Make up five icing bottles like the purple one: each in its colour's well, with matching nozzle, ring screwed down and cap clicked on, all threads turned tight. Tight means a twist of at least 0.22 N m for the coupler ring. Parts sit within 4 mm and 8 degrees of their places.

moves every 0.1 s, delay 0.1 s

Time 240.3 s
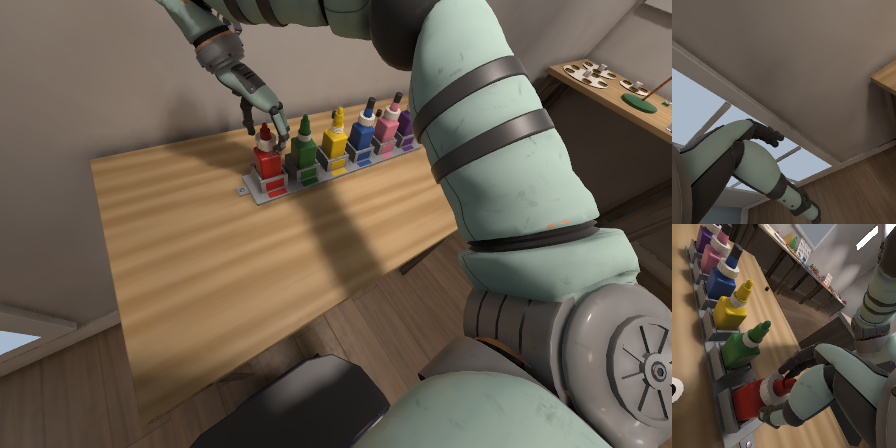C555 R479571342500600500596500473047t513509605i518569606m503569605e522511320 L377530240500600500577500436080t513510603i518411604m503410605e391519158

R501499499500449500500
R502498499500449500500
R502498499500449500500
R501498499500449500500
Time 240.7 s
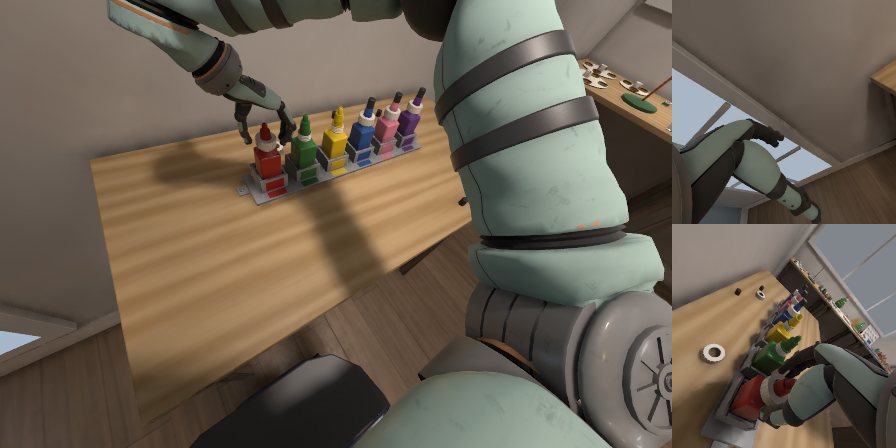C555 R479571342500600500587500550047t513509605i518569606m503569605e530504319 L377530240500600500577500436080t513510603i518411604m503410605e391519158

R501499499500450501500
R502499500500450501500e538502509
R502499500500449500500
R502498500500449500500
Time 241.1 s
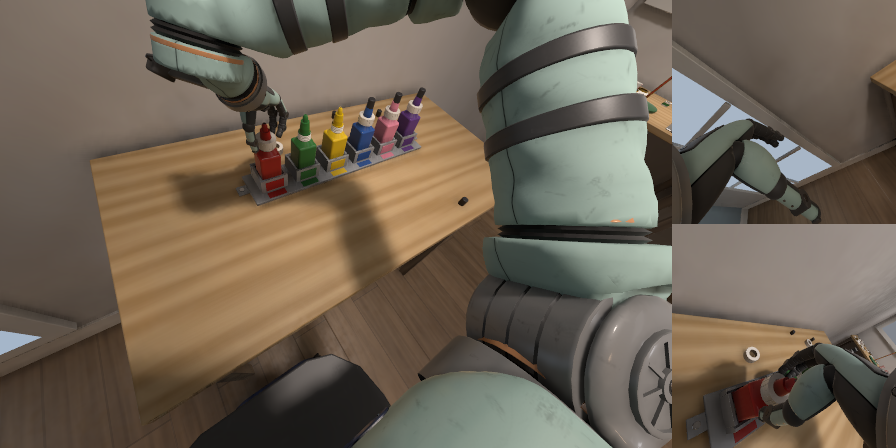C555 R479572342500600500525500597047t513509605i518569606m503569605e546504322 L377531240500600500577500436080t513510603i518411604m503410605e391519158

R501499499499450501500
R502499500499450501500t500502500i500499500m500499500
R502499500499449501500t500508499i500495499m500497499
R502499500499449500500t500502500i500499500m500499500
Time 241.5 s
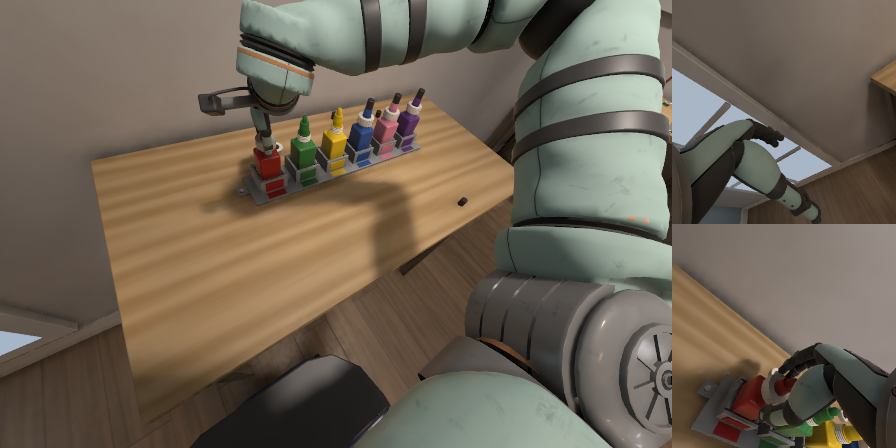C555 R478572341501600500449500586045t513510605i518568606m503568605e565510323 L377531241500600500577500436080t513510603i518411604m503410605e391519158

R502499501499449500500t500508499i500495499m500497499
R501498502499459502500t500499500i500501500m500499500
R500498502499480502500t500498500
hold
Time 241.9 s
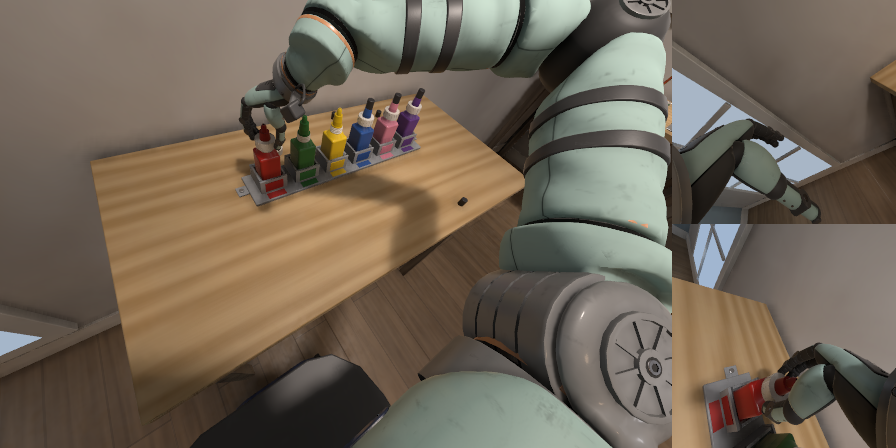C555 R478572341500600500408500540036t513516604i518564605m503566605e572514323 L377531241500600500577500436080t513510603i518411604m503410605e391519158

hold
R501498499t500505500i500495500m500496500
Rt500510500i500489500m500490500
Rt500504500i500498500m500499500
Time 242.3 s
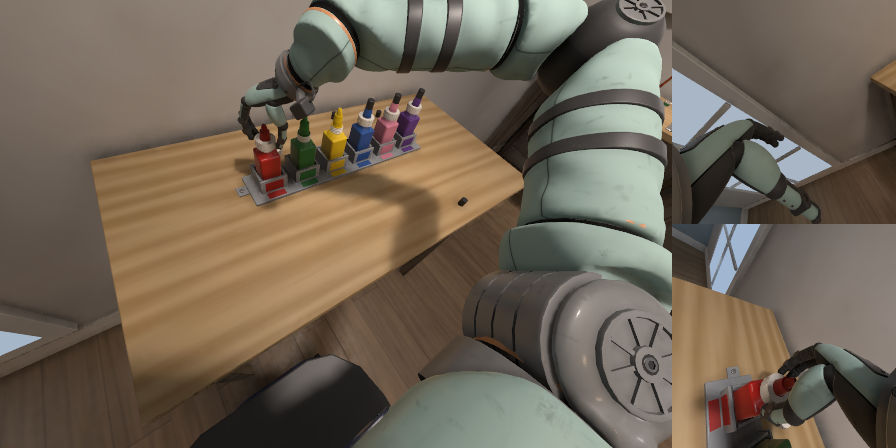C555 R479572342500600500407500536036t513515604i518564605m503564605e573515324 L377531241500600500577500436080t513510603i518411604m503410605e391519158

Rt501509498i500495499m500499499
Rt501516496i499491498m500498499
Rt501517496i499489498m500496499
R501499499500510500500t501517496i499487497m501494499
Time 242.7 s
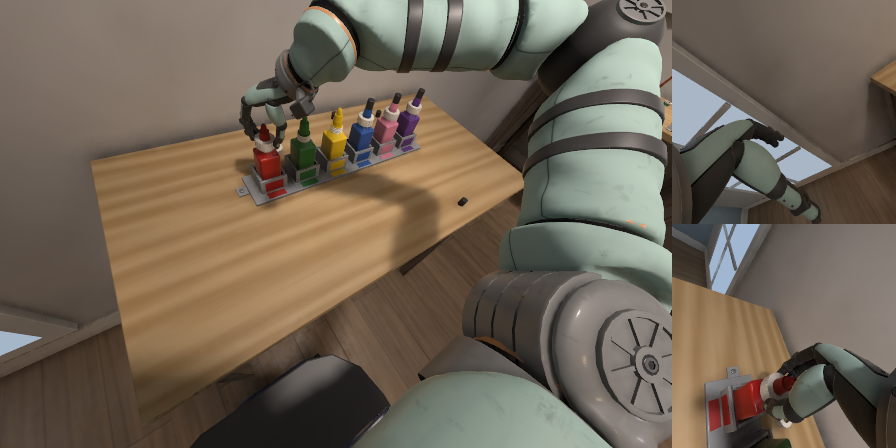C555 R479572342500600500407500536029t513520604i518562605m503561605e573515324 L377531241500600500577500436080t513510603i518411604m503410605e391519158

R501499499500530500500i500486497m501494499
R501499498500546499500t503517496
R500499499500551500500e468483500
R500499500501552500500
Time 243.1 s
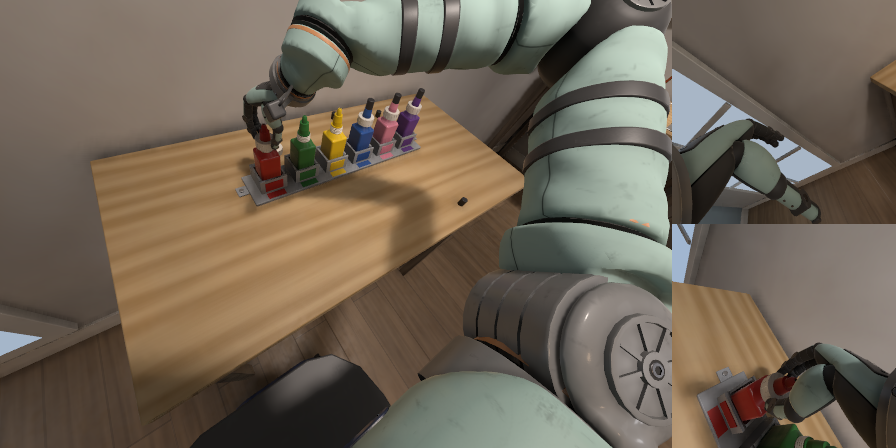C555 R479572342500600499435501576028t511520604i519561605m504561605e565510323 L377531241500600500577500436080t513510603i518411604m503410605e391519158

R500499499501552499500
R500499499500552500500
R501499500500552500500
R501499500500552499500
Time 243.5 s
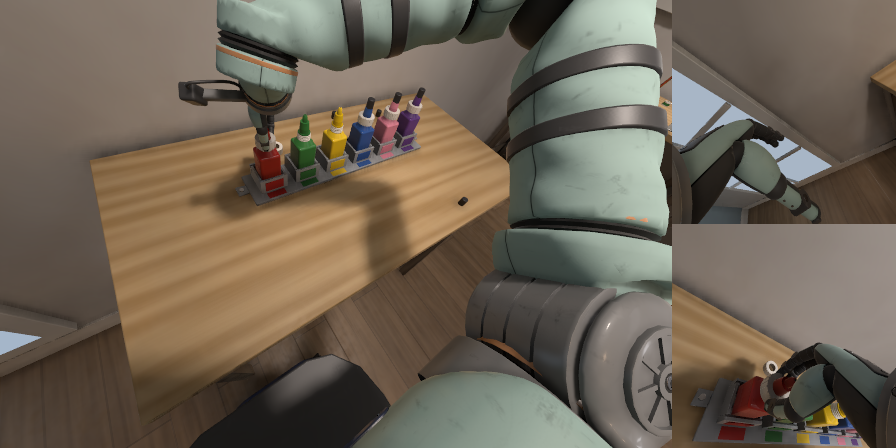C555 R478571342499600499508501600028t511519604i519561605m504560605e546504322 L377530240500600500577500436080t513510603i518411604m503410605e391519158

R501499499500552499500t504518495
R501500499500552499500
R501500499500552499500
R501499499500551500500
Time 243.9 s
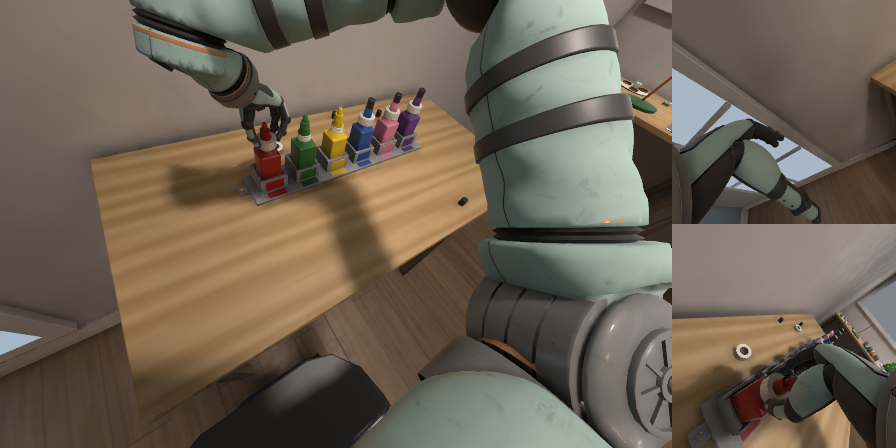C555 R479572342500600500577500564028t512519604i519561605m504560605e529505319 L377530240500600500577500436080t513510603i518411604m503410605e391519158

R502499500500551500500
R502499500500551500500t505518495i498488497
R501500499500551500500
R501499499500551500500
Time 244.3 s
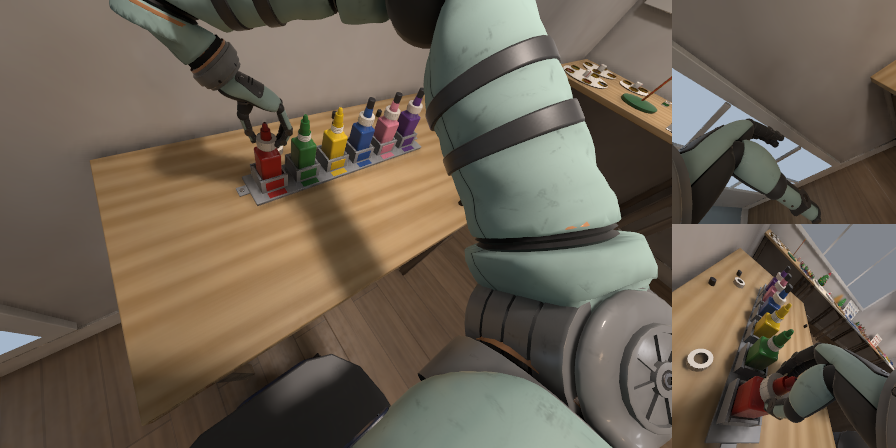C555 R479572342500600500600500499028t512519604i519561605m504560605e522509319 L377530240500600500577500436080t513510603i518411604m503410605e391519158

R502499500500550500500
R502500500500550500500e510526514
R503500500500551501500
R503500500500551501500
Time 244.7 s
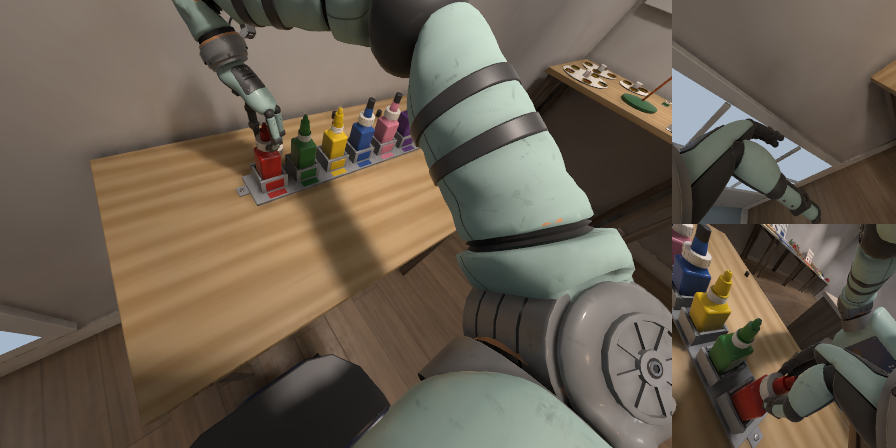C555 R478572342500600500571500429028t514520604i518561605m504560605e523518323 L377531240500600500577500436080t513510603i518411604m503410605e391519158

R503499499500551500500
R502499499500551500500
R502500499500552501500
R502500499500552501500
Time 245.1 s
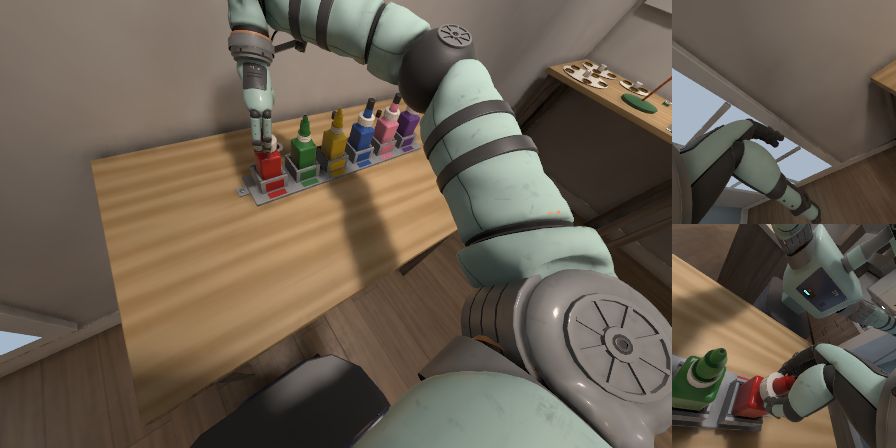C555 R478572342501600500490501400028t514520604i518561605m504560605e544534332 L377531240500600500577500436080t513510603i518411604m503410605e391519157

R502499499500552501500
R502499499500551501500
R501499499500551501500
R501499499501552501500t502518495i500487497m500495498
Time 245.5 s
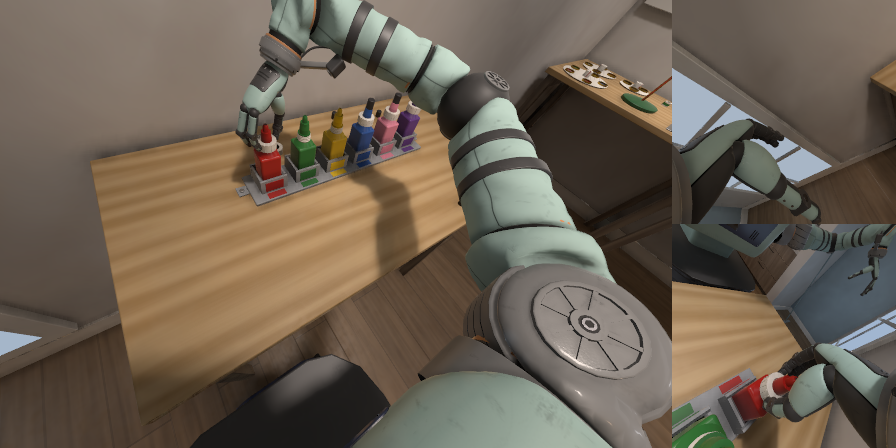C555 R479572342501600500422501437028t514520604i517561605m504560605e563540332 L377531240500600500577500436080t513510603i518411604m503410605e391519157

R501499498501552501500
R500499498501545502500
R500499498501533502500
R500499498501525501500e502506500
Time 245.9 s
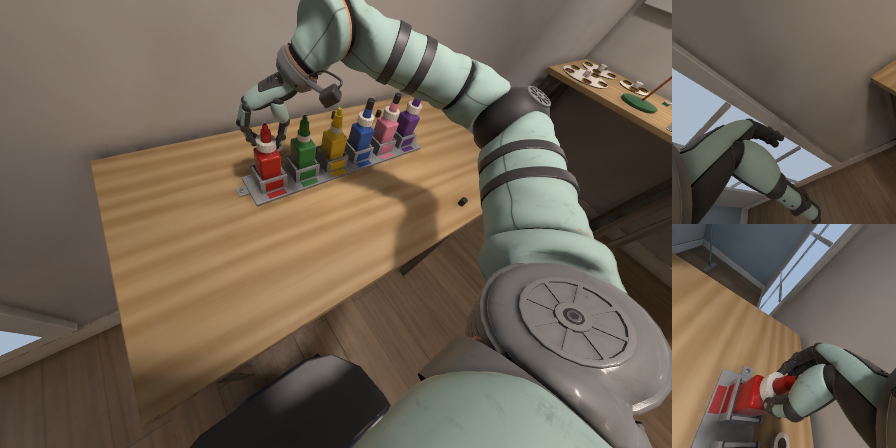C555 R479572342501600499400501498028t513520604i518561605m503560605e572540330 L377531240500600500577500436080t513510603i518411604m503410605e391519158

R498499497501521500500e489539504
R500499498501521500500e477566503
R502499500500516500500e481550500
hold
